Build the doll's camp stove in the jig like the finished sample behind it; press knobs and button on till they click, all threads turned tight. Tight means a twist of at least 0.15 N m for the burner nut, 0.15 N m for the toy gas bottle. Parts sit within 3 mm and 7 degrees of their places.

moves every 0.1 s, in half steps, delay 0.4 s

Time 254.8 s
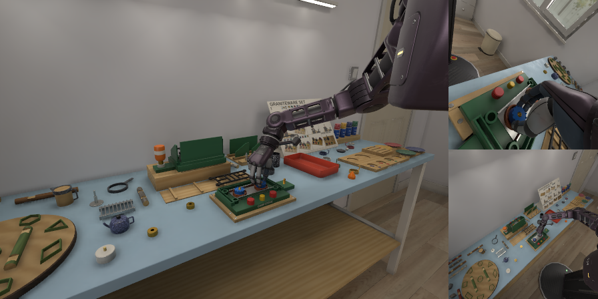C517 R530577413500600500429500430023t512519604i520555606m505555605r492536547l482535543e600508406

Rt501497500i500510499m500505500r500499503l500499502
Rt501500500i500506499r500498506l500498504
Ri500500499r500499504
Ri500498500r500500503
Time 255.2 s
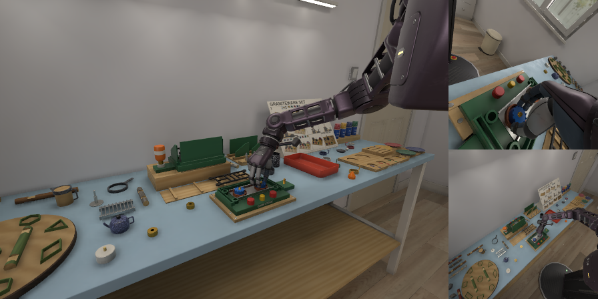C517 R530577413500600500429500429030t511516605i520558606m505559605r492536547l482535543e600508406

Rr500500503l500500501
Rr500500502l501500501
Rl501500501
Rr500500501l500500501
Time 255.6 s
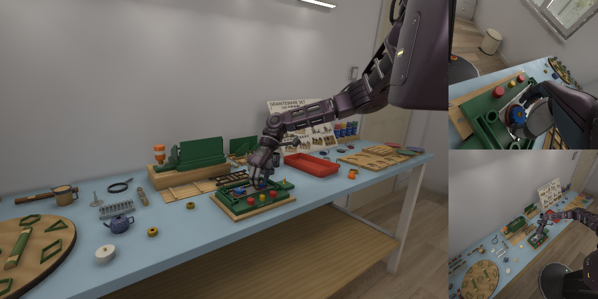C517 R530577413500600500429500429036t512514605i520564605m505563605r492534553l482533547e600508406

R498492497l500500502
R497482495
R482470488
R461462478
R434464463
R413474450
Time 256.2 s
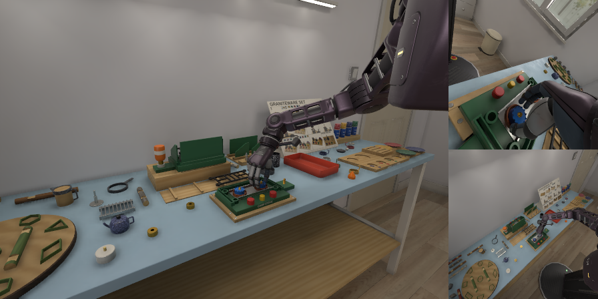C517 R530576413500600500429500430036t512514605i520564605m505563605r492534555l482533549e600508406

R400484442
R396490440e421526494
R395492438
R395494438
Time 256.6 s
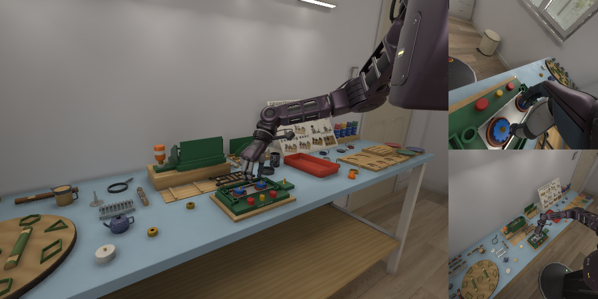C517 R520570407500600500429500430036t512514605i520564605m505563605r492534555l482533550e595509406

R395496438
R396498440
R398498439
R397498437
